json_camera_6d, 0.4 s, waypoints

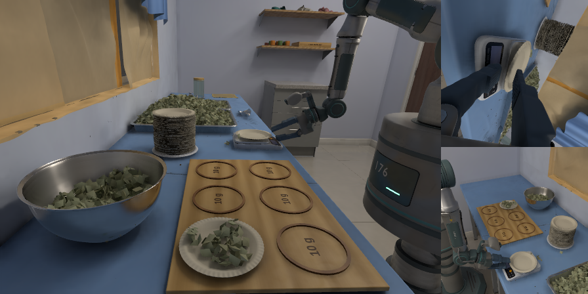R 226 -69 1036, -91 36 22, -41 -87 -27, 26. Base. Camera 342, 3 -94 -33
{"arm": {"position": [0.226, -0.069, 1.036], "rotation": [-0.093, 0.329, -0.940, -0.410, -0.873, -0.265], "gripper": 0.026}, "base": [0.000, 0.000, 0.000]}

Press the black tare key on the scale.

{"arm": {"position": [0.231, -0.068, 1.036], "rotation": [-0.092, 0.328, -0.940, -0.411, -0.873, -0.264], "gripper": 0.026}, "base": [0.000, 0.000, 0.000]}
